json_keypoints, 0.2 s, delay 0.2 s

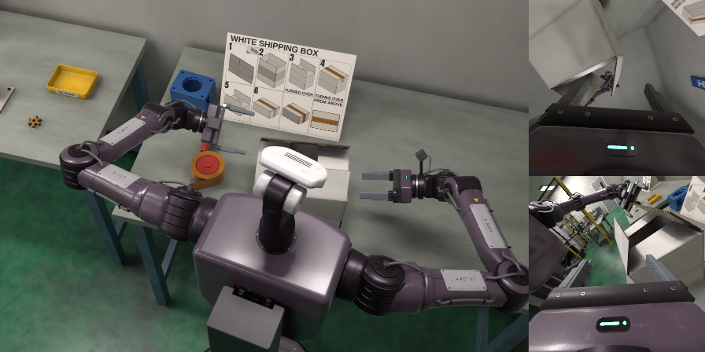R 432 -126 276, -23 95 -20, 86 11 -50, 104. L 490 245 252, 23 -95 -19, 86 11 50, 104. Base. Camera -483 -155 1639, 52 18 -84, 36 -93 3
{"right": {"points": [460.1, -240.3, 299.9, 378.8, -132.6, 307.3, 485.7, -119.3, 245.3]}, "left": {"points": [461.9, 359.1, 275.0, 543.1, 251.5, 282.5, 436.4, 238.0, 221.0]}, "base": [0.0, 0.0, 0.000]}

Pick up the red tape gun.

{"right": {"points": [459.8, -240.2, 304.0, 378.5, -132.6, 311.7, 485.2, -119.2, 249.5]}, "left": {"points": [461.9, 359.1, 274.6, 543.2, 251.5, 282.2, 436.5, 237.9, 220.6]}, "base": [0.1, -0.1, 0.000]}
